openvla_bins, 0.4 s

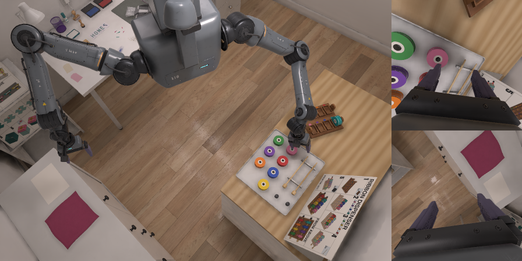R -544 120 1247, 4 57 82, -94 29 -16, 94. L 562 93 1432, 39 56 73, 80 19 -57, 72. Base. Camera 1472, -9 -43 -90

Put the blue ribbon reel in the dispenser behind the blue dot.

128 128 128 128 128 128 255 91 154 121 83 87 125 196 128 128 128
